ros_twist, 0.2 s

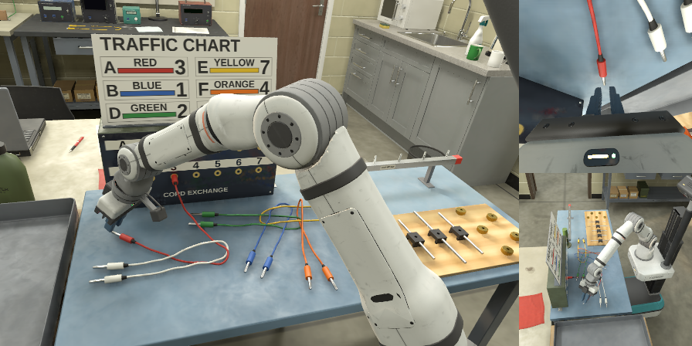R 618 411 900, 33 32 -89, -70 72 0, 14. Base. Camera -108 362 1464, 79 -33 -52, -34 -94 8

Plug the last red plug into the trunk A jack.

twist: {linear: {x: 0.013, y: 0.016, z: -0.012}, angular: {x: 0.00, y: 0.00, z: 0.04}}
gripper: {position: 0.014}
cmd_vel: {linear: {x: 0.000, y: 0.000}, angular: {z: 0.00}}
